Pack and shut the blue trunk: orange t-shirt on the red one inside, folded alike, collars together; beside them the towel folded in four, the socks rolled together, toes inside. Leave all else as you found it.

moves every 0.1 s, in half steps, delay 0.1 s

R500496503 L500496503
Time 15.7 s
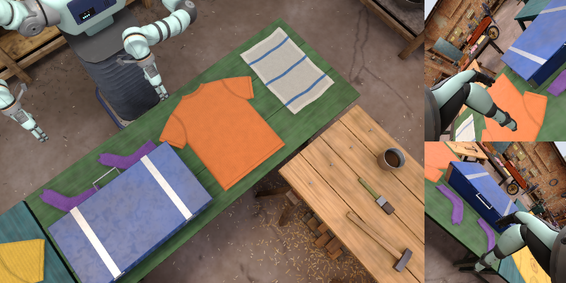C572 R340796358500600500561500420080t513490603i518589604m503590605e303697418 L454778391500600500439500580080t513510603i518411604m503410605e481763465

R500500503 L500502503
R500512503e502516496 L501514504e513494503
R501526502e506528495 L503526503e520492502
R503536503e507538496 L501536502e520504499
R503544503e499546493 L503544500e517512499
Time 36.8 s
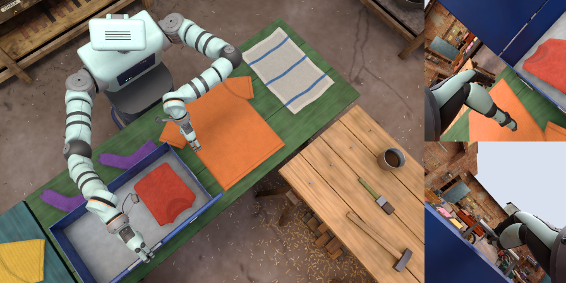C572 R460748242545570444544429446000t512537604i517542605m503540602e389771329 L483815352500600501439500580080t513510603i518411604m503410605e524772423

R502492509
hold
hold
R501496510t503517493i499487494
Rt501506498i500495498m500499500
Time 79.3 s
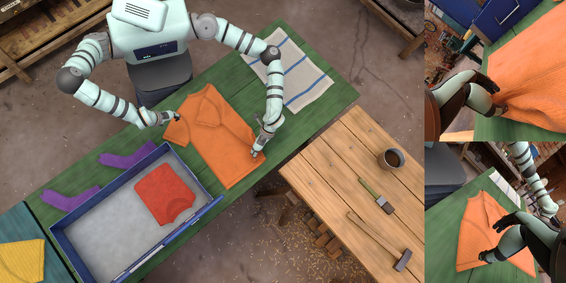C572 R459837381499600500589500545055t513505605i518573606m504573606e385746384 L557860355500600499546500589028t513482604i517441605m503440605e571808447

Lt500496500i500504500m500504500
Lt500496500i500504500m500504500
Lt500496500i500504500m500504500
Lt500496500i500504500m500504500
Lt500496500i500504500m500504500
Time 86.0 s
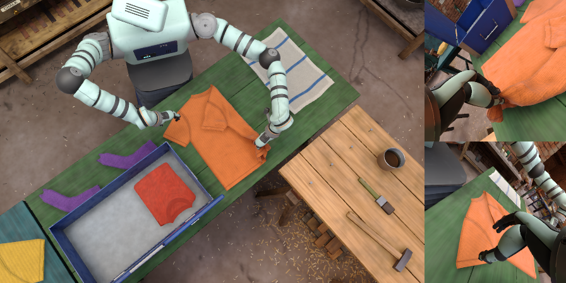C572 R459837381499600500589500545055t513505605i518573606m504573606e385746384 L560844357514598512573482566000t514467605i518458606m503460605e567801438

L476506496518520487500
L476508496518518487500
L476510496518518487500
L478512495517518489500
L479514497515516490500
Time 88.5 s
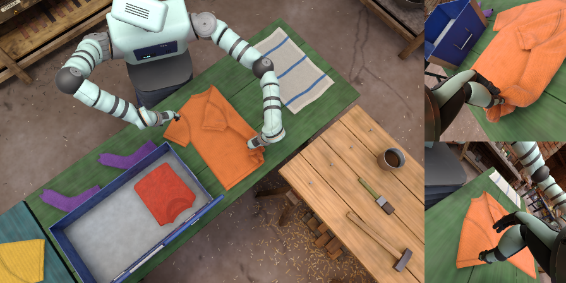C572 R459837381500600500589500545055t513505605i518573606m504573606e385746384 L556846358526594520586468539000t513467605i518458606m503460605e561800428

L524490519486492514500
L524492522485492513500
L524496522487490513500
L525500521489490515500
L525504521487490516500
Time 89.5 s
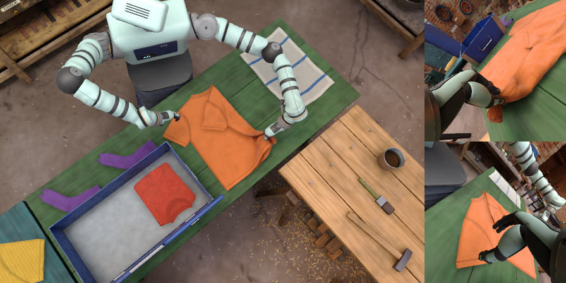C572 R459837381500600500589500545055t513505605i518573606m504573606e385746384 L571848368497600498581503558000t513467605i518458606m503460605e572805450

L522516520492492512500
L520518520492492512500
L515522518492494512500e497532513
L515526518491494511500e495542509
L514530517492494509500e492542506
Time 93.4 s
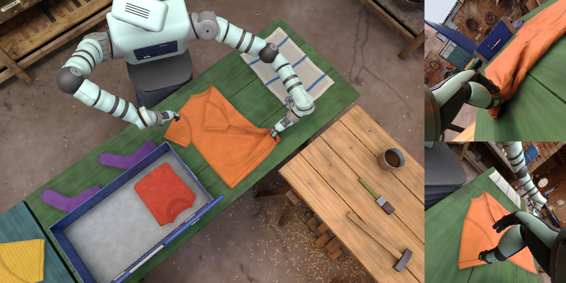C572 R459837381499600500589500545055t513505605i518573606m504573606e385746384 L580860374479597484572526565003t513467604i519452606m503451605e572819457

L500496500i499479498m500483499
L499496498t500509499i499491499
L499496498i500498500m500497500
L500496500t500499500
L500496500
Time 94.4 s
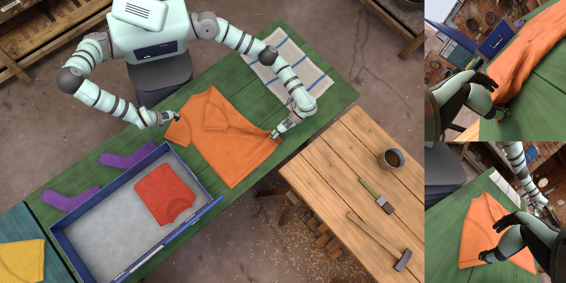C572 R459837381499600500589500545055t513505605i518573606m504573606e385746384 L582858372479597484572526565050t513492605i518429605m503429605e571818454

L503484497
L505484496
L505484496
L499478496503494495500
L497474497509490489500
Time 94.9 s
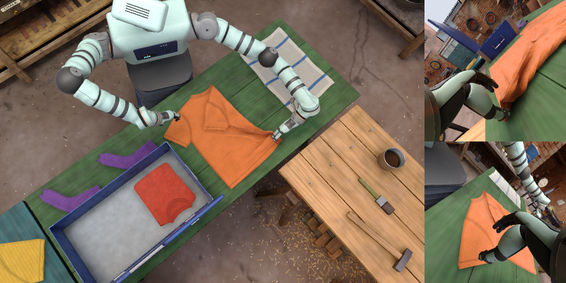C572 R459837381499600500589500545055t513505605i518573606m504573606e385746384 L584855371480597484571525565050t513492605i518429605m503429605e570816451

L497470497513488487500
L498470494513488487500
L499470496511490488500
L499470496511490488500
L499470496510488487500
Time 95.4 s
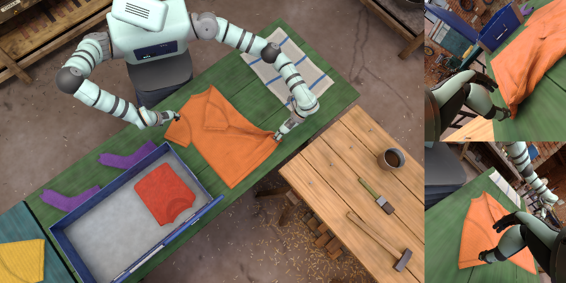C572 R459837381499600500589500545055t513505605i518573606m504573606e385746384 L585848369493600494566509575050t513492605i518429605m503429605e572811452

L497472497508490488500
L497480500506494492500
hold
hold
hold
hold
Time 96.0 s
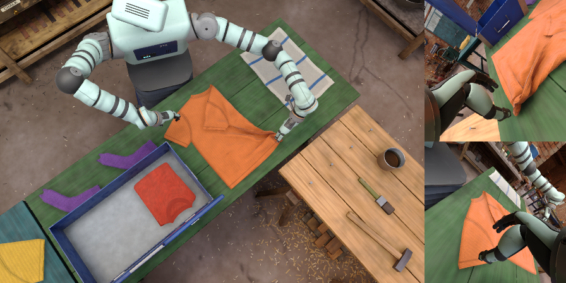C572 R459837381499600500589500545055t513505605i518573606m504573606e385746384 L585844369500600500561500579050t513492605i518429605m503429605e573806452

L503502500500496500500t500497500i500503500m500503500
L508510501500492500500t500495500i500505500m500505500
L511516501500492500500m500505500
L513518500500490500500t500495500i500505500m500505500
L513520500500488500500t500496500i500505500m500505500
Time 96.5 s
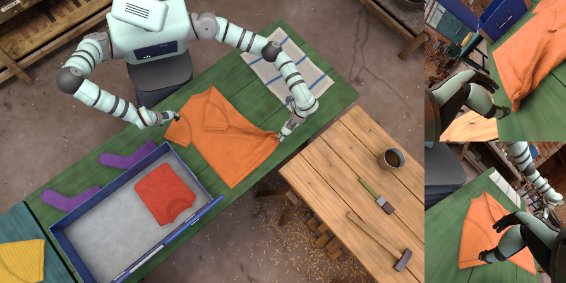C572 R459837381499600500589500545055t513505605i518573606m504573606e385746384 L587847368500600500557500582041t513488605i518434605m503434605e573808452

L510522499499488498500t500496500
L504524502499490498500t500496499i500503499
L503528503500490500500t501485497i500510498m500505499
L498530501t500498500i500502500m500501500
L498530501t500502501i500498501
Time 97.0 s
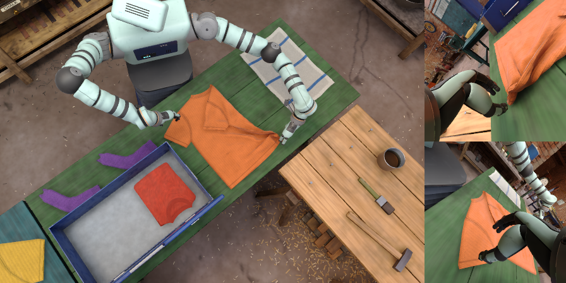C572 R459837381499600500589500545055t513505605i518573606m504573606e385746384 L590855368500600500548500588024t513478603i518442604m503440605e572811453

L497528503i500495501m500498500
L497526503
L497524503
L497520503
hold
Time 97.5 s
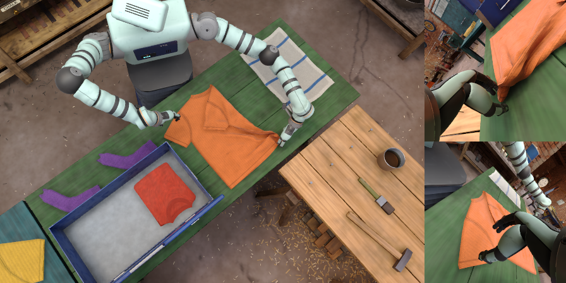C572 R459837381499600500589500545055t513505605i518573606m504573606e385746384 L590864368500600500548500587031t513483605i518438605m503438605e571815452

hold
L498496501
hold
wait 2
Lt500494500i500505500m500504500
Lt500493500
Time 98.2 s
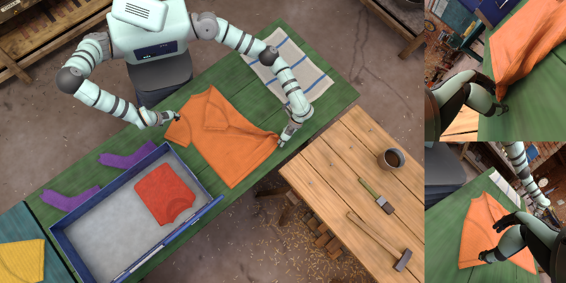C572 R459837381499600500589500545055t513505605i518573606m504573606e385746384 L590865368500600500548500587032t513483605i518438605m503438605e571816452

Li500505500m500504500
Lt500494500i500505500m500505500
Lt500495500i500505500
Lt500495500i500506500m500505500
Lt500495500i500506500m500505500
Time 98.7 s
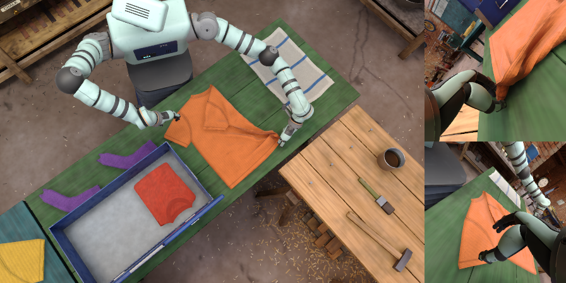C572 R459837381499600500589500545055t513505605i518573606m504573606e385746384 L590865368500600500548500587016t513474605i518445606m503445605e571816452

Lt500495500i500506500m500505500
Lt500495500i500506500m500505500
Lt500494499i500507499m500505500
Lt500494499i500507499m500505500
Lt500494500i500507499m500505500
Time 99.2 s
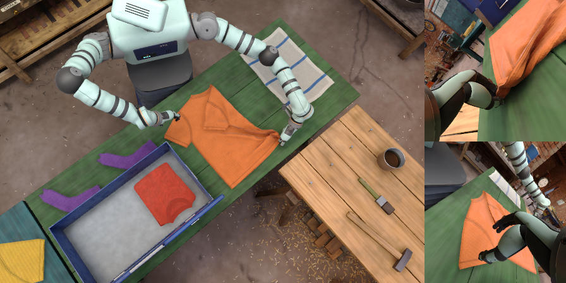C572 R459837381499600500589500545055t513505605i518573606m504573606e385746384 L590865368500600500548500587003t513468605i518453606m503452605e571816452

Lm500505500
Lt500493499i499507498m500505500
Lt500497499i499504499m500506500
Lt500493498i499506498m500502499
Lt501486496i499510497m501503498
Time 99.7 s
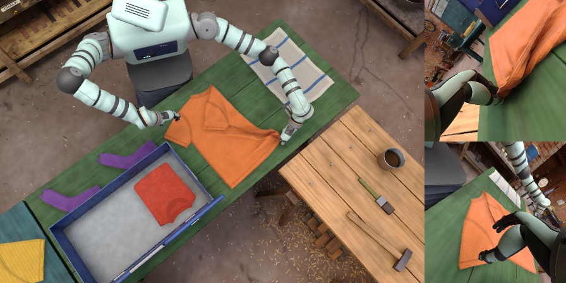C572 R459837381499600500589500545055t513505605i518573606m504573606e385746384 L590865368500600500548500587000t513467606i518455606m503458606e571816452

Lt502480493i498514495m501504497
Lt502478492i498515494m501505497
hold
hold
Li502516494m500502499
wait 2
Lt504478492
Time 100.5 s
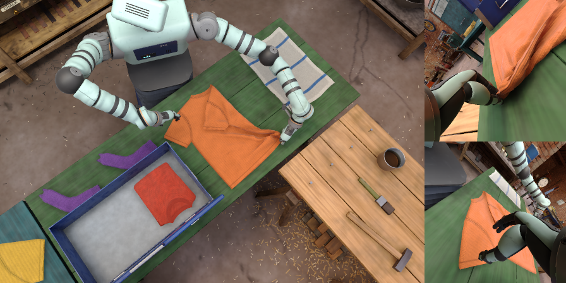C572 R459837381499600500589500545055t513505605i518573606m504573606e385746384 L590865368500600500548500587000t511466606i516456606m504462603e571816452

hold
hold
Li500516493m500502499
hold
Lt503478492
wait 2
L498488494
L498478486
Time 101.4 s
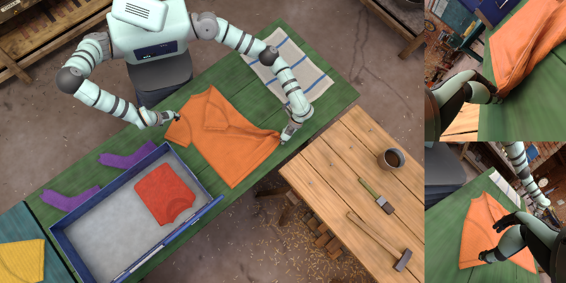C572 R459837381499600500589500545055t513505605i518573606m504573606e385746384 L590865368500600500548500587000t511465606i516455606m504462604e571816452

L499472483
L499468483
L496468483495498497500
L494472484492496494500
L496474485491494492500
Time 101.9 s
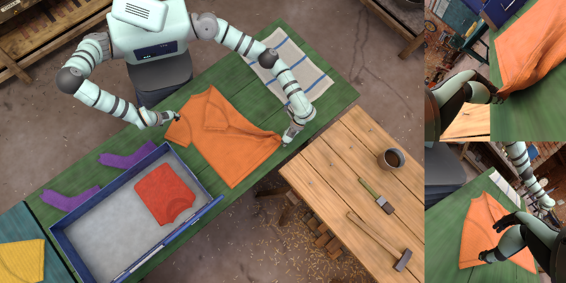C572 R459837381499600500589500545055t513505605i518573606m504573606e385746384 L590858363500600499548501588000t511465606i516455606m504462604e570813447

L496472485489492493500
L493474485489492493500
L491478486489494493500
L493482488489494493500
L492484491489496493500e504494507
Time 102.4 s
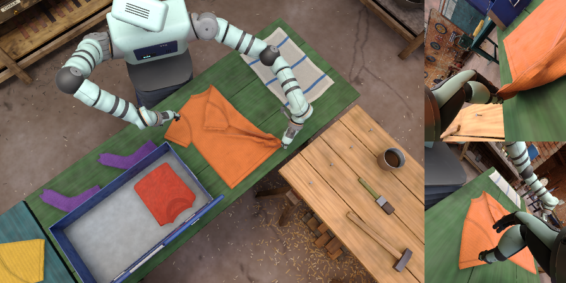C572 R459837381499600500589500545055t513505605i518573606m504573606e385746384 L589852358507599490542506590000t511465606i516455606m504462604e571812450

L492486494491496495500
L492488496493496495500
hold
L496494501
hold
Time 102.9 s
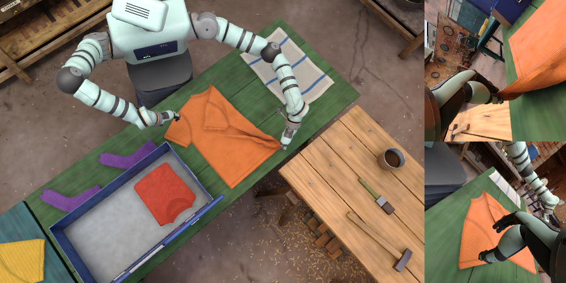C572 R459837381499600500589500545055t513505605i518573606m504573606e385746384 L588850356513598483540510591000t511465606i516455606m504462604e572811453

hold
L493492498502502496500
L491488492504502492500
L487486487505504491500
L484486487505504491500
L484486487505504491500
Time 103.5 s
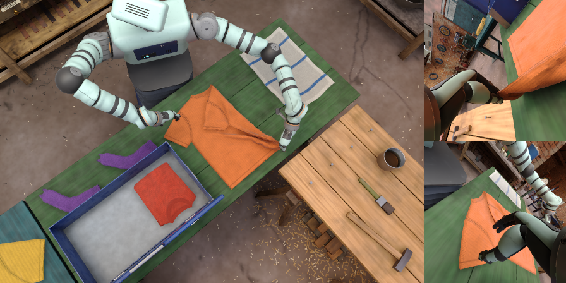C572 R459837381499600500589500545055t513505605i518573606m504573606e385746384 L587849354517598486542506591000t511465606i516455606m504462604e572810451

L484488487507504489500
L481490487507506486500
L480492485507506486500
L480494483507504486500
L482498484510504487500
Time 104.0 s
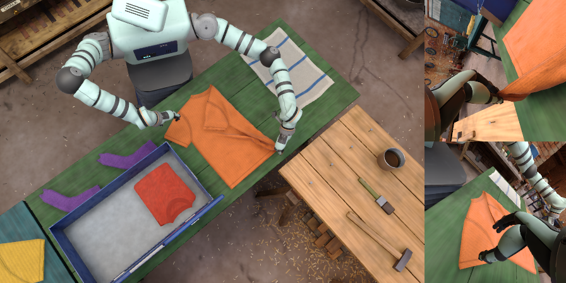C572 R459837381499600500589500545055t513505605i518573606m504573606e385746384 L583847350527596490546496589000t511465606i516455606m504462604e570808445

L479500484511504485500
L479502484511504485500
L479504484510504487500
L480504485510504487500
L480506485510504487500
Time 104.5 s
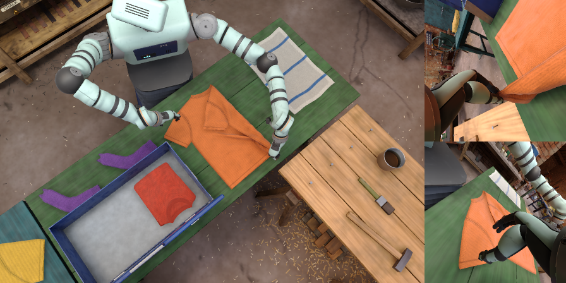C572 R459837381499600500589500545055t513505605i518573606m504573606e385746384 L579848345539592498548481586000t511464606i516455606m504462604e566807437

L480506485510504487500
L480508485510504487500
L478510487510504487500
L480512488511502488500
L483514489509502489500
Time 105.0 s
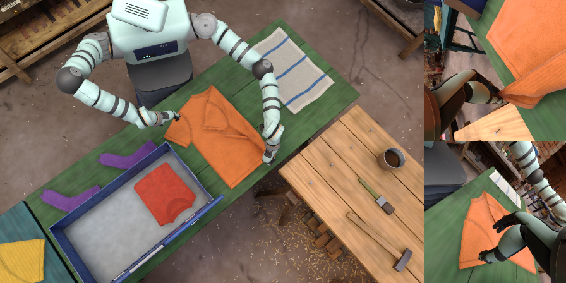C572 R459837381499600500589500545055t513505605i518573606m504573606e385746384 L574851340550586505548467581000t511464605i516455606m504462604e560807429

L483516489508502491500
L484516490508502491500
L484516493508502491500
L486512496506502492500
L490504498
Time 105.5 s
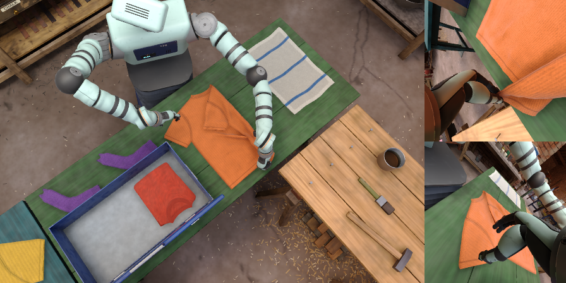C572 R459837381499600500589500545055t513505605i518573606m504573606e385746384 L570856337558580512546455577000t511464605i516454606m504462604e554808421

L496498501
hold
hold
hold
hold
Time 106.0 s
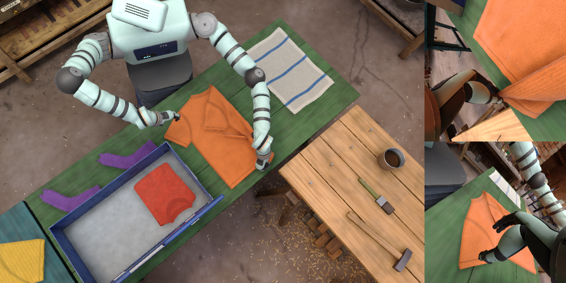C572 R459837381500600500589500545055t513505605i518573606m504573606e385746384 L569857337559579513546454576000t511464605i517455606m504462604e552808420

L498498504
hold
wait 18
L493502498
L489506496
L485508494
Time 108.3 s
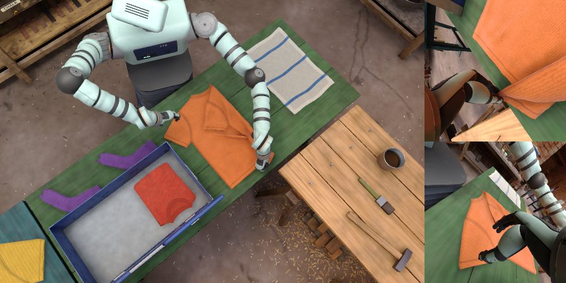C572 R459837381499600500589500545055t513505605i518573606m504573606e385746384 L569858336559579513546454576000t511464605i517454606m504462604e552809420

L482510494
L483508496
L487506497
L492502499
hold
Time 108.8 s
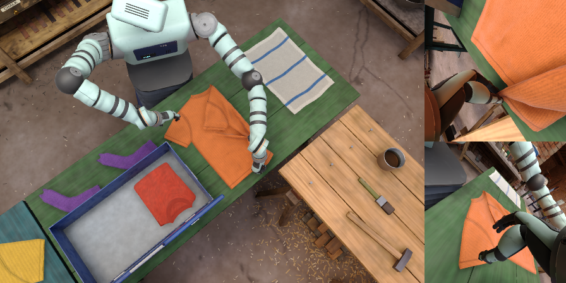C572 R459837381500600500589500545055t513505605i518573606m504573606e385746384 L566862334559579513546454576000t511464605i517454606m504462604e549810418

hold
hold
L496496501t503483494i500514495m500499500
L492496499t502501499i501499499m499487502
L490496498t501518500i501483500m499476503
L493496498t501526499i500475499m500474502
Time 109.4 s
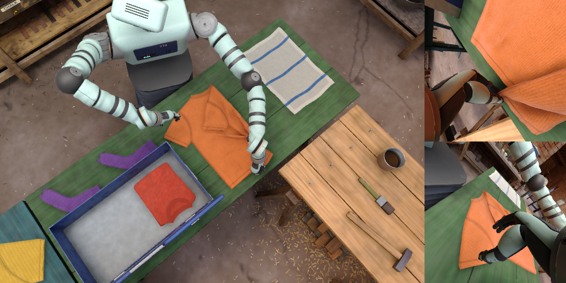C572 R459837381500600500589500545055t513505605i518573606m504573606e385746384 L565862334559579513546454576000t512465606i518455606m504459604e548810417

L493496498t501527498i500475498m500483500
L492496499t500517499i500485498m500488499
L486492499t500507499m500493499
L481490495
L479488494
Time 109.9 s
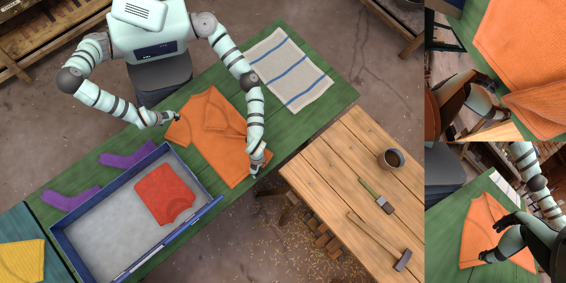C572 R459837381500600500589500545055t513505605i518573606m504573606e385746384 L563861332559579513546454576049t513492605i518430605m503431606e547810416

L481488495
L481486495i500501500
L481486495
L485486497497498505500
L490486501493496511500
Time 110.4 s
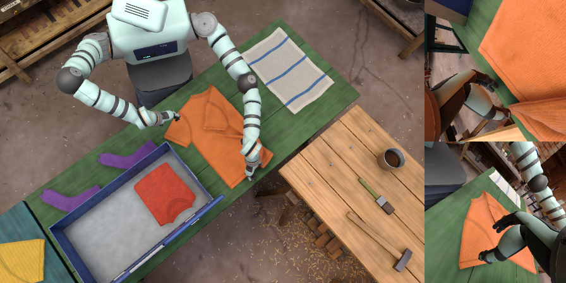C572 R459837381500600500589500545055t513505605i518573606m504573606e385746384 L557859330559579513546454576050t513492604i518429605m503429605e544809414

L491486502493494514500
L490484501492492515500
L486482499489492517500
L483482499489492517500
L480482498488492520500
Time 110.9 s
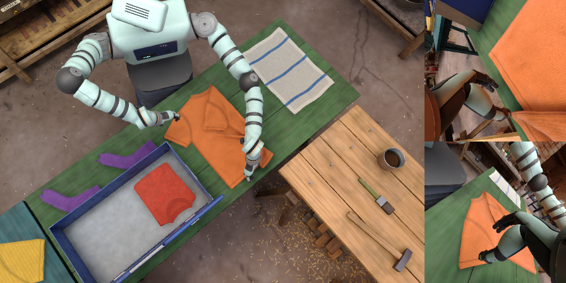C572 R459837381500600500589500545055t513505605i518573606m504573606e385746384 L554856329548587509546466582050t513492604i518429605m503429605e547809416

L476480496487492522500
L475478495488492520500
L475478495490490522500
L472478495490490522500
L470478492490490522500
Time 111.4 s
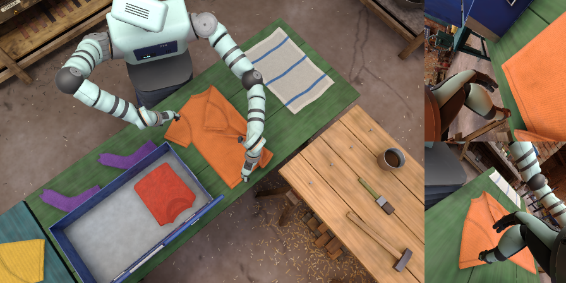C572 R459837381500600500589500545055t513505605i518573606m504573606e385746384 L548852327529596503544484589050t513492604i518429605m503429605e550810418

L468480490494488521500
L465480490498488520500
L465480490500490518500
L467480491499490517500e487490485
L468482490499490517500
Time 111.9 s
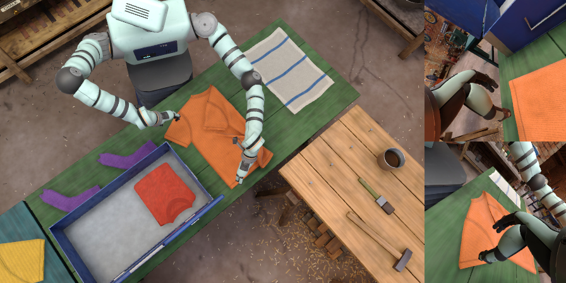C572 R459837381500600500589500545055t513505605i518573606m504573606e385746384 L538847323510600500536496593050t513492604i518429605m503429605e548810417

L474484493499492514500
L482490497
hold
hold
hold
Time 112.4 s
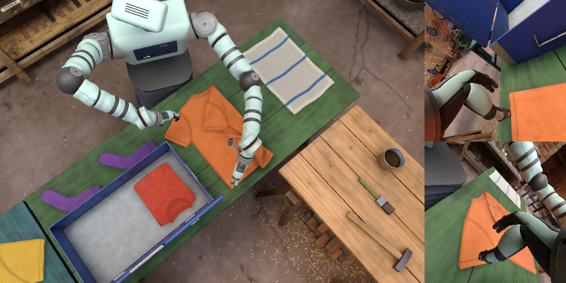C572 R459837381500600500589500545055t513505605i518573606m504573606e385746384 L533845321500600500531500595050t513492604i518429605m503429605e547808416

hold
R496508498t500502500i500498500m500497500 L497504500t500496500i500503500m500503500
R495518494t500508500i500493500m500495500 L496510498t500494500i500505500m500505500
R495524491t500510500i500490500 L493514495i500505500m500505500
R495526491t500504500i500496500m500495500 L492518494t500495500i500505500m500505500
R495528491t500504500i500496500m500495500 L493520495t500496500i500505500m500505500
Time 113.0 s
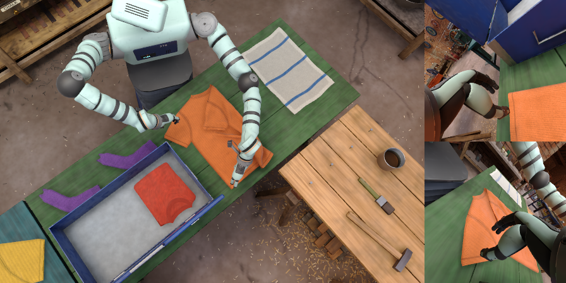C572 R458841379500600500589500545042t513512605i518566606m504569606e386749382 L532848320500600500531500595041t513487604i518434605m503434605e545809415

R495532491t500499500i500499500m500499500 L496520495t500496500i500504500m500504500
R495534494t500510499i500492499m500498499 L496522495t500498500i500501500m500501500
R495536494t500501500i500498500m500498500 L493522495t500493499i500505499m500502499
R495536494499500498500t500508499i500494499m500495499 L493524498t499500500i500501500m500501500
R497536497t500498500i500502500m500498500 L496524501t500495499i500504499m500503499
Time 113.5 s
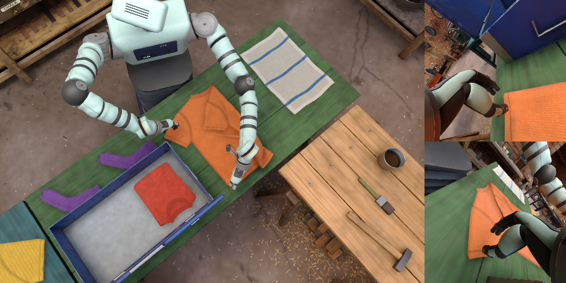C572 R457851376500600500589500545033t513517604i518561605m504565605e387756377 L531855318500600500531500595030t513481604i518440605m503438605e541812413

R497534500i500502500 L498522501t500502501i500499501m500500501
R498532501 L500522503
R498530501 L498522504
R500528503 L498520504t500501500i500499500
R500526503 L498516504
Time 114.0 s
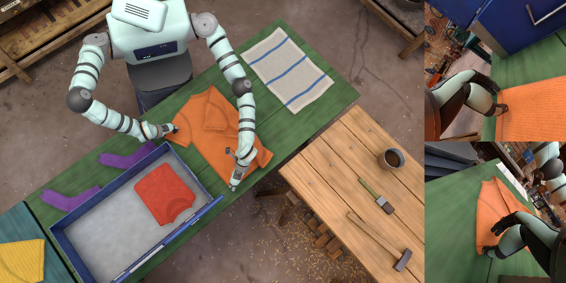C572 R457861376500600500589500545034t513516604i518563605m504563605e388764374 L531863317500600500531500595031t513483605i518439606m503439606e539815412

R500520503 L498512504
R498510501 L498504504
hold
L498500504
Ri500501500
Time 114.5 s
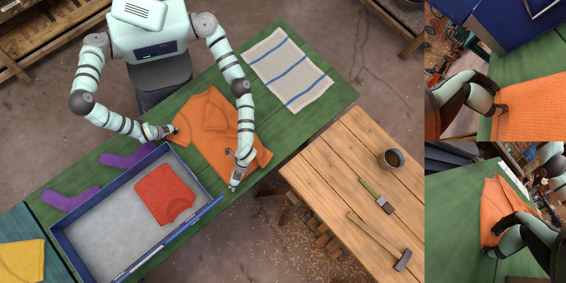C572 R457865376500600500589500545034t513516604i518563605m504563605e389768373 L531865317500600500531500595031t513483604i518439605m503439605e538816412

Rt500502500i500498500m499498500 Lt500497500i500503500m500503500
R501500502t500505500i500496500m500496500 Lt500495500i500505500m500505500
Li500505500m500505500
Rt500504500i500496500m500496500 L500500506t500495500i500505500m500505500
R500500503t500504500i500496500m500496500 Lt500495500i500506500m500505500
Rt500504500i500496500m500496500 Lt500495500i500506500m500505500
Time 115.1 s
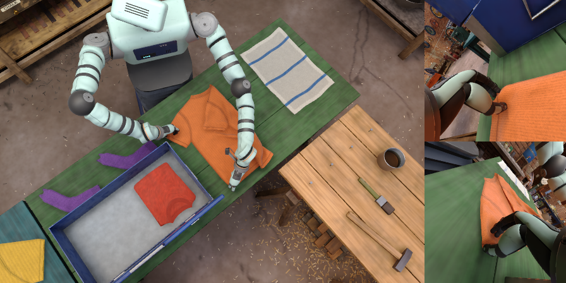C572 R458865376500600500589500545026t513520604i518559605m504559605e389768373 L531865318500600500531500595021t512478605i518445605m503445605e538816412

Rt500504500i500496500m500496500 Lt500495500i500506500m500505500
R501500502t500504500i500496500m500496500 Lt500495500i500506500m500505500
Rt500504500i500496500m500496500 L500500506t500494500i500506500m500505500
Rt500504500i500496500m500496500 Lt500494500i500506500m500505501
R500500503t500504500i500496500m500496500 Lt500493499i500507499m500505500
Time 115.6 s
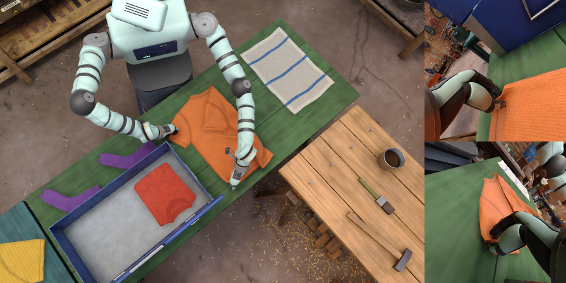C572 R458865376500600500589500545015t513526604i518554605m504553605e390768373 L531865318500600500531500595007t512473605i518453606m503452605e539817412

Rt500504500i500495500m500496500 Lt500493500i500507499m500505500
R500500503t500504500m500496500 Lt500493499i500506498m500506499
Rt500504500i500495500m500496500 L500500506t500498499m500505500
Rt500505500i500495500m500495500 Lt500496499i500503499
R501500502t500505500i500495500m500495500 Lt501487496i499506497m501503498
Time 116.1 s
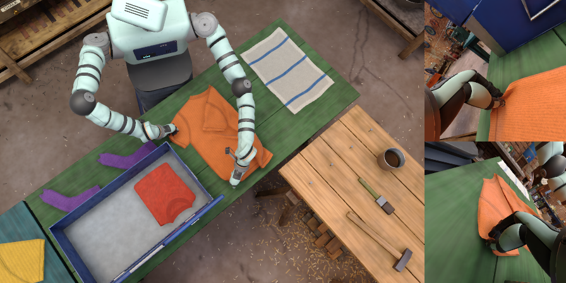C572 R459865377500600500589500545005t513531605i518548605m504548605e390768373 L531865318500600500531500595000t512472606i518459605m503458606e539817413

Rt500505500i500494500m500495500 Lt502479493i498510496m501504497
Rt500506500i500494499m500495500 Lt503474490i498514493m501506496
R498502501t500507500i500494499m500495500 Lm500506496
Rt500506499m500494500 Li500515493
Rt500508498m500498499
